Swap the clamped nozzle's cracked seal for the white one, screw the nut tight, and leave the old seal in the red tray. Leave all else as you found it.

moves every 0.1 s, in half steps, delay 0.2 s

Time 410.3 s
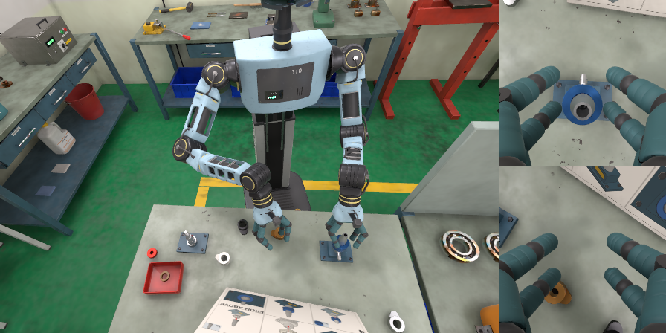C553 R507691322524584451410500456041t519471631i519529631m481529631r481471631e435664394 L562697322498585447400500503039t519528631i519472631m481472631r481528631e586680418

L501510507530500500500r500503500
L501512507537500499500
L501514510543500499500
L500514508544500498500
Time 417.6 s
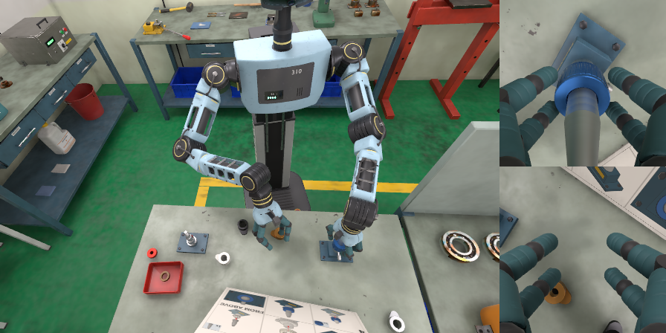C553 R507691322524584451410500456041t519471631i519529631m481529631r481471631e435664394 L562709325500600500545500411043t518530631i519471631m481470631r481530631e586652398

L501498504500374500500e493496498
L501500504500374500500
L501498504500374500500
L501498504499374501500
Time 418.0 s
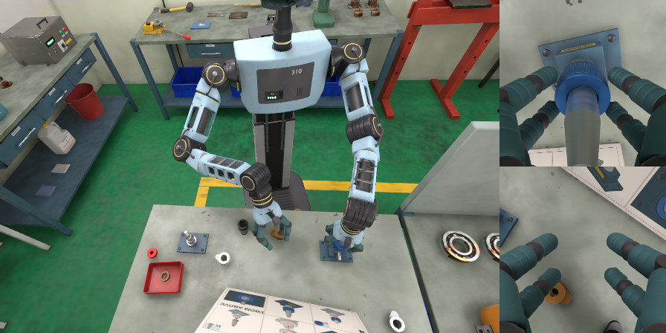C553 R507691322524584451410500456041t519471631i519529631m481529631r481471631e435664394 L562709325500600501598500480043t518530631i519471631m481470631r481530631e584653398

L501498504499374501500
L501498504499374501500
L501500504500374500500
L500500503500374500500
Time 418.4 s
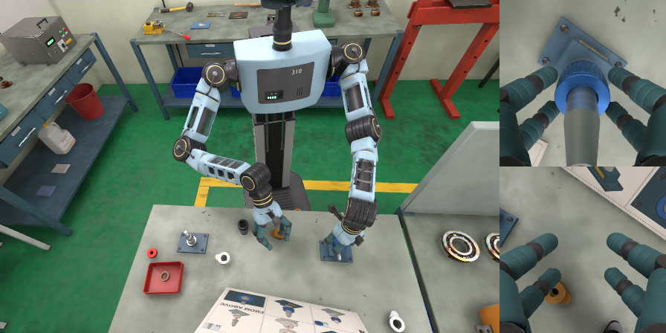C553 R507691322524584451410500456041t519471631i519529631m481529631r481471631e435664394 L562709325500600500582500557043t518530631i519471631m481470631r481530631e583654399

L500498503500374500500
L501498504499374501500
L501498504499374501500
L501498504499374501500
